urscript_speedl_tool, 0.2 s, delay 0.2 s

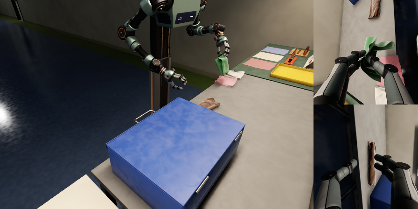R 177 558 1122, 81 47 -36, 35 -87 -34, 40, tips 0 -29 146, 12 28 147, -12 28 147. L 498 414 1333, 9 65 -75, -54 67 51, 0, tips 0 8 147, 12 -6 148, -12 -7 148. Base. Camera 1458, 0 54 84, 100 0 0

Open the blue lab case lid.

speedl(in_tool([0.000, 0.000, 0.000, 0.00, 0.00, 0.00]), a=5) # right
rq_move(174) # right
set_thumb([0.000, 0.000, 0.000]) # right
set_index([0.000, 0.000, 0.000]) # right
set_middle([0.000, 0.000, 0.000]) # right
speedl(in_tool([0.000, 0.000, 0.000, 0.00, 0.00, 0.00]), a=5) # left
rq_move(255) # left
set_thumb([0.000, 0.000, 0.000]) # left
set_index([0.000, 0.000, 0.000]) # left
set_middle([0.000, 0.000, 0.000]) # left
set_base([0.000, 0.000, 0.00])
